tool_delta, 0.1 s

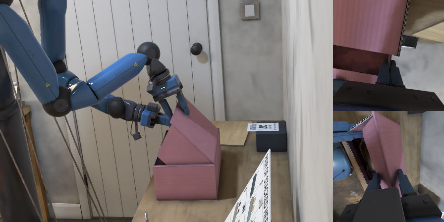R -14 573 1542, 36 93 -6, 92 -36 -17, 47. L -26 649 1662, 94 28 -19, 20 -1 98, 7. Base. Camera 801, -3 34 94, 100 10 0

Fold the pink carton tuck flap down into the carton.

R500504509499500500499 L501500499500500501493 B500500500
